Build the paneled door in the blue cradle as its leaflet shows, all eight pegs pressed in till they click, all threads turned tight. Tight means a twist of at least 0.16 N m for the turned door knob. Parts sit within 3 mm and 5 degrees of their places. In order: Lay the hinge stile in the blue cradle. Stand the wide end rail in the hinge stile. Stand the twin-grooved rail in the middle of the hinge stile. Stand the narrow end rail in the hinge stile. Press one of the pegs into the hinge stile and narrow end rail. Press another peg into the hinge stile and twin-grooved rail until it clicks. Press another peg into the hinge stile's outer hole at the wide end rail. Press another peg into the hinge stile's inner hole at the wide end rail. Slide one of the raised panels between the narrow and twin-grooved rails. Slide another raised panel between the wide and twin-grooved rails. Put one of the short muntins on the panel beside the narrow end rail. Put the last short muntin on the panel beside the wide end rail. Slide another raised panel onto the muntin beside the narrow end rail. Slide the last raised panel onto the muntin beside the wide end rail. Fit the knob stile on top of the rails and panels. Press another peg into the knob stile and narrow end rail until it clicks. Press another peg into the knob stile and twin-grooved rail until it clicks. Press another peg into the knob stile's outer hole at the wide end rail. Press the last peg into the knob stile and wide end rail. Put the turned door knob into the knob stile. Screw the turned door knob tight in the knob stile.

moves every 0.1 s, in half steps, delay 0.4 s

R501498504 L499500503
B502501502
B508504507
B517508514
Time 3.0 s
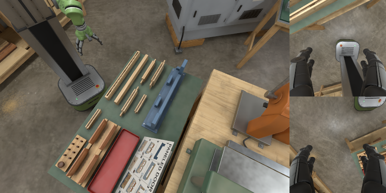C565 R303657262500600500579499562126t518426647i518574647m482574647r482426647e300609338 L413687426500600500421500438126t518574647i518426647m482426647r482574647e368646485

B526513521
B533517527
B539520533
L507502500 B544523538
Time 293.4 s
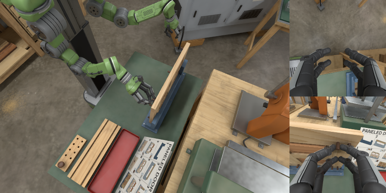C565 R510675327574549454456483412008t518489647i518512647m482508646r482494646e406687384 L556701472534593510583475449035t519525646i518474647m482474647r482525647e463671474

R491500505
R491498505t500504500i500496500m500497501r500504500
R489496506t500505500i500495500m500495500r500506500
R488496504t500505500i500495500m500494500
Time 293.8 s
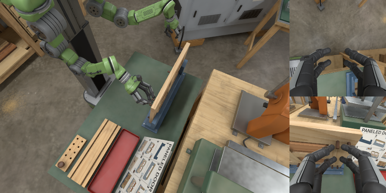C565 R508675328574549454456483412017t518484646i518517647m482513646r482488646e405687385 L556701472534593510583475449035t519525646i518474647m482474647r482525647e463671474

Rt500505500i500495500m500494500r500506500
Rt500505500i500495500m500494500r500505500
R503498497t500505500i500495500m500495500
R506498495t500504500i500495500
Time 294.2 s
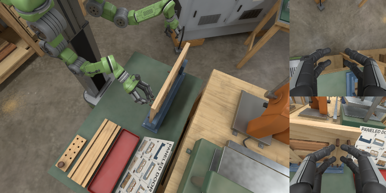C565 R507675329574549454456483412011t518488647i518514647m482512647r482489647e403687386 L556701472534593510583475449035t519525646i518474647m482474647r482525647e463671474

R509498495t500502499i500496499m500495498r500506498
R509500495t500506497i500491496m500489495r500511495
R509498495t500507496i500489495m500487494r500513494
R511498494t500507497i500491496m500488495r500512495
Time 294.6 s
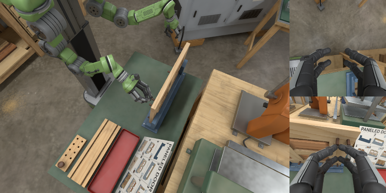C565 R506674329574549454456483412000t518494647i518509647m482507648r482493648e403687386 L556701472534593510583475449035t519525646i518474647m482474647r482525647e463671474

R514500492
R517502489
R520502486
R503502497
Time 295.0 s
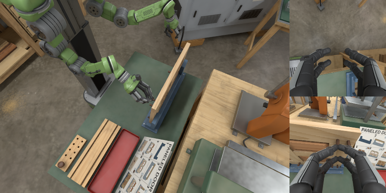C565 R508674328574549454456483412000t518495646i518507647m482506647r482494647e405687385 L555701472534593510583475449035t519525646i518474647m482474647r482525647e463671474

hold
hold
R505502496
hold
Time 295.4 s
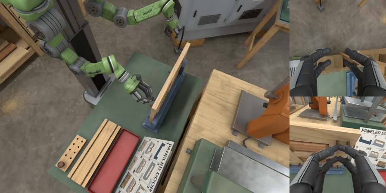C565 R508674328574549454456483412000t517496646i518508646m482506647r482495647e406687385 L555701472535593510582475449035t519525646i518474647m482474647r482525647e463671474

hold
R499500498
R491498502
R479498499503502503500i500490496r500511495
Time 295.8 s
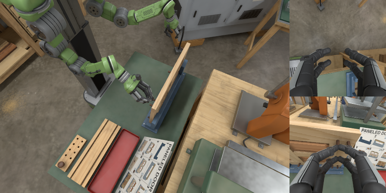C565 R508674328574549454456483412000t518496646i518508646m482506647r482495647e405687385 L555701472534593510583475449035t519525646i518474647m482474647r482525647e463671474

R464500493505504503500i500490496
R450506476512510506500t500501498i500496497m500495496r500505496
R440516458516514507500t500492500i500508500m500507499r500493499
R441528440522518511500t500484500i500514500m500515499r500485499
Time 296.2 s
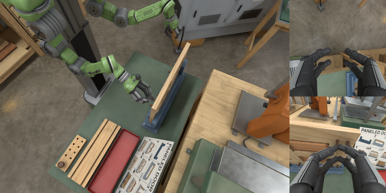C565 R507674328574549454456483412000t518496646i518507646m482506647r482495647e404687385 L556701472534593510583475449035t519525646i518474647m482474647r482525647e463671474

R441536427526522513500i500514501m500515500r500485500
R437540425526524513500i500510501
R431540427524526511500t500497500
R425540432523526512500
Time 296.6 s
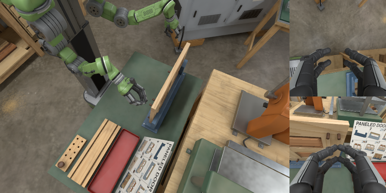C565 R498676324569555454452488413000t518493646i518508645m482507646r482493646e402686386 L556701472534593510583475449035t519525646i518474647m482474647r482525647e463671474

R420540439522526511500
R416538444520528509500
R413538447522528508500
R413538449522528508500
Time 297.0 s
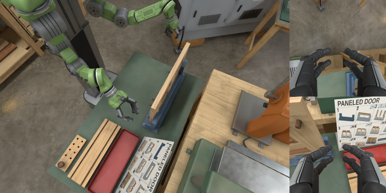C565 R486684310558568455440498420026t518479646i518521647m482521646r482479646e404684381 L556702472534593510583475449035t519525646i518474647m482474647r482525647e463671474

R411540451520528509500
R410540452519526508500
R410538452519526508500
R409536450521528506500
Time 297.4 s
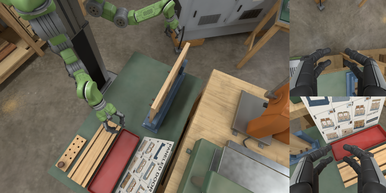C565 R466694295543580458424507435028t518478646i518522647m482522646r482478646e403683377 L556701472534593510583475449035t519525646i518474647m482474647r482525647e463671474

R409536450521528506500
R410536449522528508500
R412534448520526509500
R410532446520526509500
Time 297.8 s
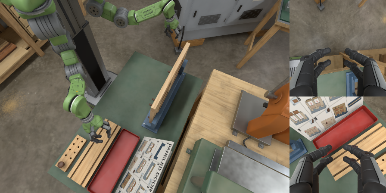C565 R449702286532587463414511450028t518478646i518522647m482522646r482478646e402682372 L556701472534593510583475449035t519525646i518474647m482474647r482525647e463671474

R409530448520526509500
R407530449520526509500
R407528449520526512500
R407526449520524512500
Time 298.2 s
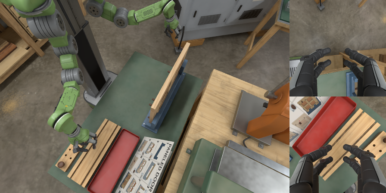C565 R427711274520594474405513473028t518478646i518522647m482522646r482478646e401679361 L556701472534593510583475449035t519525646i518474647m482474647r482525647e463671474

R410524452518522513500
R418522459516520513500
R431518466513516510500
R449512475509512508500
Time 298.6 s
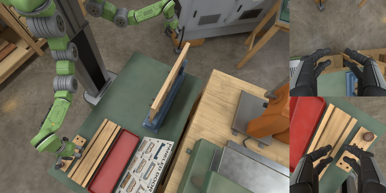C565 R407718263510599487401509494028t518478646i518522647m482522646r482478646e398673346 L556701472534593510583475449035t519525646i518474647m482474647r482525647e463671474

R467506485505508506500
R485502494
hold
hold
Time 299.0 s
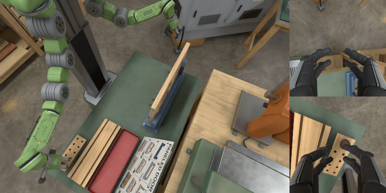C565 R390724254501600500400501509028t518478646i518522647m482522646r482478646e393664331 L555701472534593510583475449035t519525646i518474647m482474647r482525647e463671474

hold
R498498501
hold
R498502501
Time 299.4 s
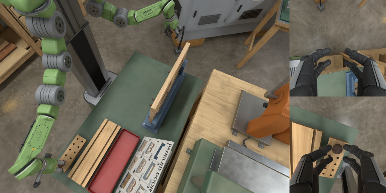C565 R385725251499600503401498513028t518478646i518522647m482522646r482478646e391662327 L556701472534593511583475449035t519525646i518474647m482474647r482525647e463671474

R500510503
R501518502
R501526502
R500526500500500500500t500505500i500495500m500495500r500504500
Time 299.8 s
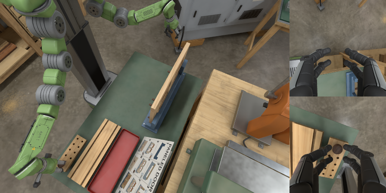C565 R385725251499600503401498513028t518478646i518522647m482522646r482478646e391662327 L556701472534593511583475449035t519525646i518474647m482474647r482525647e463671474

R500518503m500490500
R500508503t500505500i500495500m500495500r500504500
Rt500505500i500495500m500495500r500504500
Rt500505500i500495500m500497500r500504500
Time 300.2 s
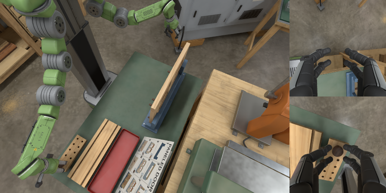C565 R385729251499600503401498513028t518478646i518522647m482522646r482478646e391663326 L556701472534593511583475449035t519525646i518474647m482474647r482525647e463671474

Rm500499500r500505500
Rt500506497i500491496m500489495r500509496
Rt500517492i500475487m500473486r500525488
R500484503t500523487i500467480m500465479r500532481
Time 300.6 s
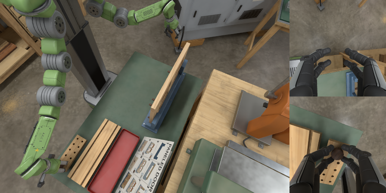C565 R385732251498600503401498513018t518484646i518517647m482516647r482482646e391663326 L556701472534593511583475449035t519525646i518474647m482474647r482525647e463671474

R500460503t499518490i500473484m500470483r500529484
R500438503t498513493i500478488m500477488r500526487
R498426504t498512494i500480490m500479489r500523488
R498438504t498511494i500482490m500480490r500522489
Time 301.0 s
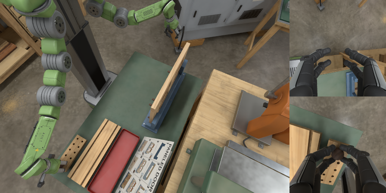C565 R385732251498600503401498513005t519489645i518510645m482513645r482487645e391663326 L556701472534593511583475449035t519525646i518474647m482474647r482525647e463671474

R500468503t498510495i500482491m500481491r500521490
R498490501i500483492m500482491r500520490
Rt498509495i500484492
Rm500483491r500519491
